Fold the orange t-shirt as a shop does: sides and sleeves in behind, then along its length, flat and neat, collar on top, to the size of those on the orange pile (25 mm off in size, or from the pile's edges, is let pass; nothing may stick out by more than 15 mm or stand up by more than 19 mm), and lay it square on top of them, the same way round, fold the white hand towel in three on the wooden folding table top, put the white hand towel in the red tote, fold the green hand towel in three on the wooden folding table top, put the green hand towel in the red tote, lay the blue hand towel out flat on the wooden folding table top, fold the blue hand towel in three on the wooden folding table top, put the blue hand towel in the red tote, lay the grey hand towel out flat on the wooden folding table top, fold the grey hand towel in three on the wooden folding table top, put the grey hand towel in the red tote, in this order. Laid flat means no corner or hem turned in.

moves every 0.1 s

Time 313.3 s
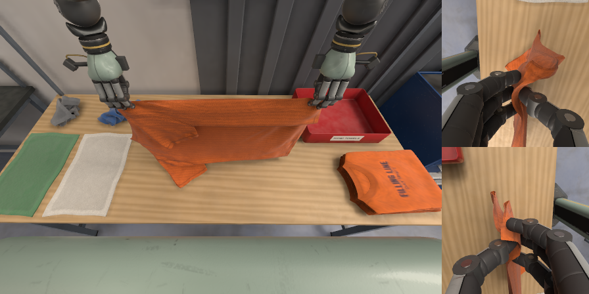C558 R573593347500598482499482402001t500493645i523499644m500512648r477499644e602503295 L428593347500598481501519598002t500513645i523498646m500494648r477500647e397503295 E500557

R500479475497500500500e501484486 L499479475497500500500e498485486
R500478475497500500500e498481484 L500479475497500500500e501483485
R500478475497500500500e499482484 L499478475497500500500e502482484
R500478474e497481483 L499478475497500500500e500485485
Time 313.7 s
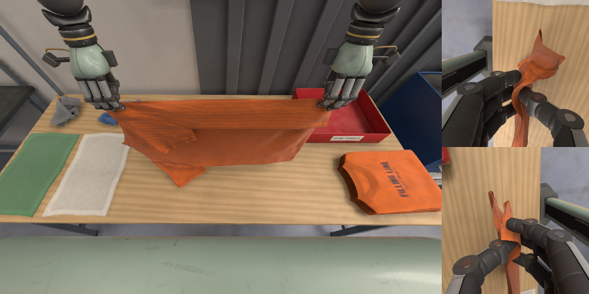C558 R573584337500598478499478402001t500493645i523499644m500512648r477499644e604496287 L428584337500598478501522598002t500513645i523498646m500493648r477500647e396496287 E500557

R501478475497500500500e497481483 L500478475e502484484
R500478475497500500500e498485485 L500478475497500500500e504482483
R500479475497500500500e500489486 L500478475497500500500e504484484
R501479475497500500500e498488484 L500479475497500500500
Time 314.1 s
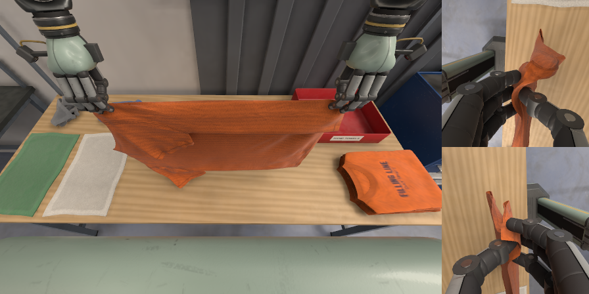C558 R573575327500597475499475403001t500493645i523499644m500512648r477499644e605489279 L428575327500597475501525597002t500513645i523498646m500493648r477500647e395489279 E500557

R501479476e494483481 L499479476497500500500
R500479475497500500500e494484481 L499480475e505485482
R499481473497500500500e498489484 L499482473498499500500e506484480
R500485472497500500500e502493485 L500485472497499500500
